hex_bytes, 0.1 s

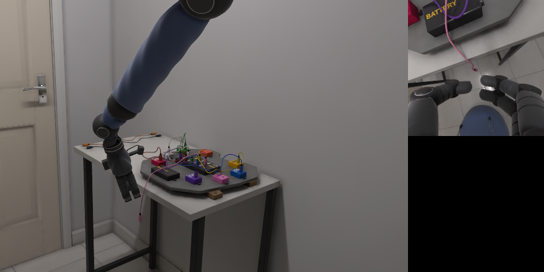R -211 514 1106, 22 92 31, 38 21 -90, 14, tips 0 -19 158, 15 17 160, -15 18 160. Base. Camera 1335, 2 27 96, 100 -6 0

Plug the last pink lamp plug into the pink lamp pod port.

7A483F9087FC7F97DEE85800800800800800800800800800800800800
